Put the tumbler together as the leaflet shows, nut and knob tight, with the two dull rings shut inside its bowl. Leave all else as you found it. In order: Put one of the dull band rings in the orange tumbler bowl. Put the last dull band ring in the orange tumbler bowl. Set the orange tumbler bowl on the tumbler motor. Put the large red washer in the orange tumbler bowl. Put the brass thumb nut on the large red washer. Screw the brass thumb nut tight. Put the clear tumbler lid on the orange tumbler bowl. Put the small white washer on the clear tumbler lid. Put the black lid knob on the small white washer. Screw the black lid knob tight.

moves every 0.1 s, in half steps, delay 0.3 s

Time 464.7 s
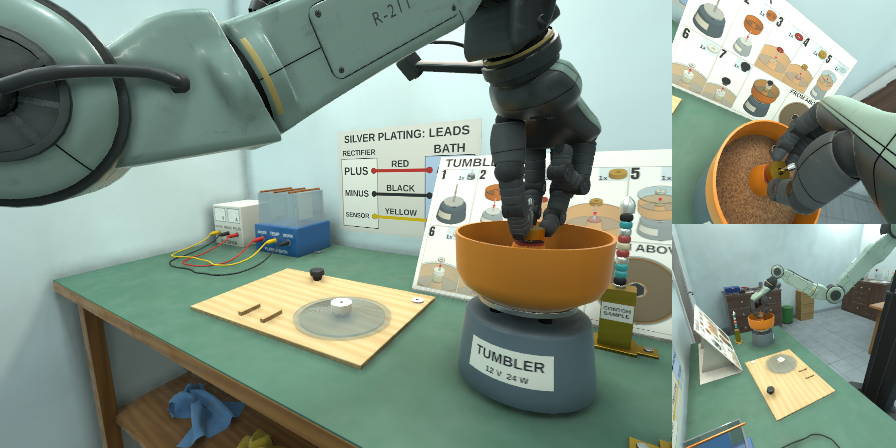C510 R554519351498600495588504548021t518535648i531574650m508575650r486552567e457492303

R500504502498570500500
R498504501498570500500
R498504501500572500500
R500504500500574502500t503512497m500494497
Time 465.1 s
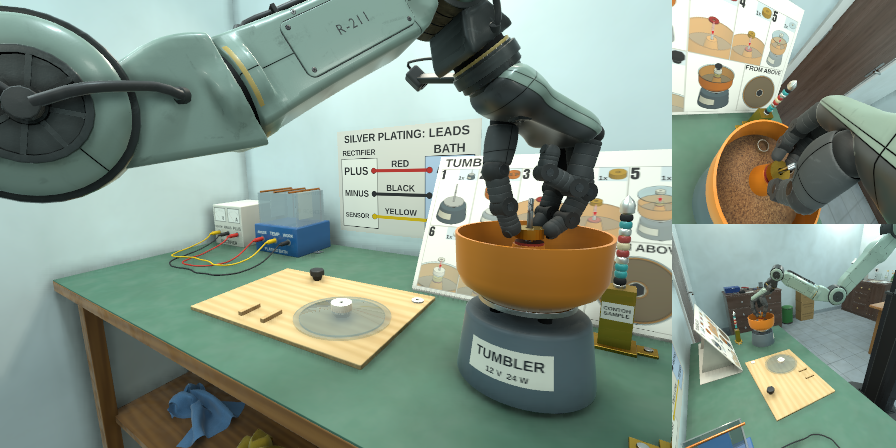C510 R555519351496600497600504496021t518535648i531574650m508575650r486552567e456490311

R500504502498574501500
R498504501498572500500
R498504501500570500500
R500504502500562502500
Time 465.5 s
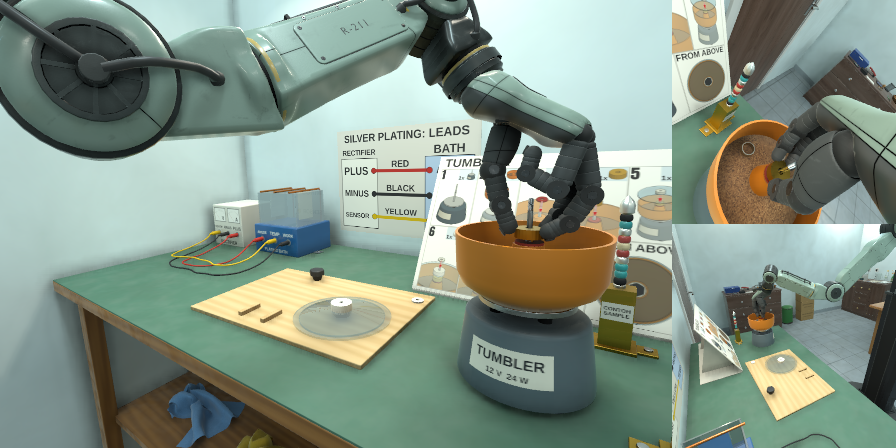C510 R555519350495600499583504444021t519535648i531574650m508575649r486552567e462481320

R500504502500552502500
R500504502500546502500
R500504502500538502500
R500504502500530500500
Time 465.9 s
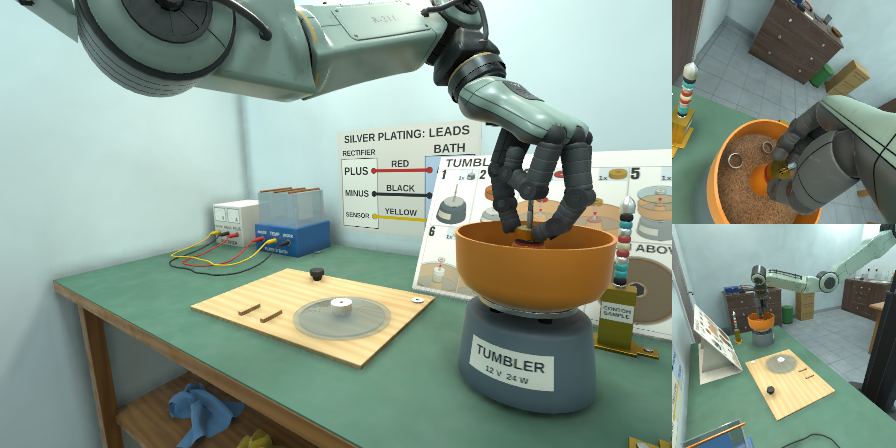C510 R555519350495600502546504411021t519535648i531575650m508575649r486552567e470466327

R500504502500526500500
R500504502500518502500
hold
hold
